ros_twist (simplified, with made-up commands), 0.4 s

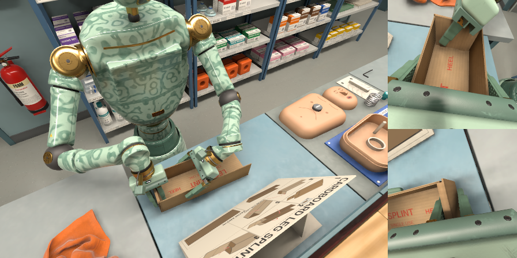R 523 -151 30, 43 7 -90, -11 -98 -13, 22. L 506 -51 55, -8 -80 -59, -99 11 -1, 110. Base. Camera 835 -177 722, -58 31 -75, 48 88 -2

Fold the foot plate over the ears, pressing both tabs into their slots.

right_twist: {linear: {x: -0.002, y: -0.001, z: -0.012}, angular: {x: 0.00, y: 0.00, z: 0.00}}
right_gripper: {position: 0.022}
left_twist: {linear: {x: 0.000, y: 0.000, z: 0.000}, angular: {x: 0.00, y: 0.00, z: 0.00}}
left_gripper: {position: 0.110}
cmd_vel: {linear: {x: 0.000, y: 0.000}, angular: {z: 0.000}}
